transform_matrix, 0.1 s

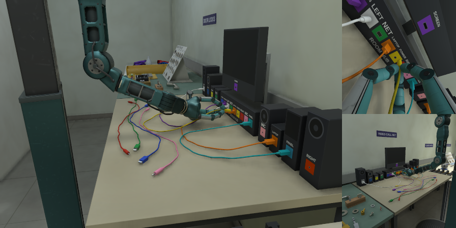R 506 -81 912, 95 -29 -14, -19 -85 50, 2, tips 0 -9 153, 10 6 154, -6 3 152. Base. Camera -44 -892 1210, 36 88 -30, 92 -39 -3
matrix: 0.262 -0.189 0.946 0.506 0.445 -0.846 -0.293 -0.081 0.856 0.498 -0.138 0.912; gripper: 0.002; thumb: 0.000 -0.009 0.153; index: 0.010 0.006 0.154; middle: -0.006 0.003 0.152
base: 0.000 0.000 0.000

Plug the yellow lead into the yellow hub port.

matrix: 0.265 -0.184 0.947 0.516 0.444 -0.848 -0.289 -0.084 0.856 0.497 -0.143 0.900; gripper: 0.000; thumb: 0.000 -0.002 0.149; index: 0.002 0.001 0.150; middle: -0.001 0.001 0.150
